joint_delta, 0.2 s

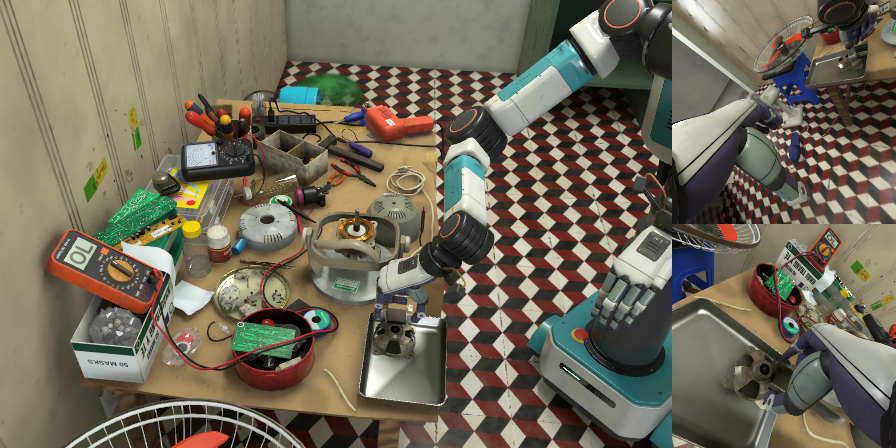R joints 54 27 -55 84 11 -93 88, 637 -193 55, 0 0 -100, 68 -73 0, 33, tips 15 12 122, 15 83 123, 6 36 87, -9 31 78, -18 31 69. L joints 15 -1 -21 144 -13 -113 12, 412 93 188, -2 0 -100, -100 0 2, 93, tips 15 10 122, 21 -103 119, 4 -105 123, -13 -106 119, -28 -102 98. Torso joints 225. Camera 1244 385 976, -48 -60 -64, -78 62 0

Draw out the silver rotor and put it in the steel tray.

R509506510524508473490501t500500500i500499500m500500500r500500499l501500501
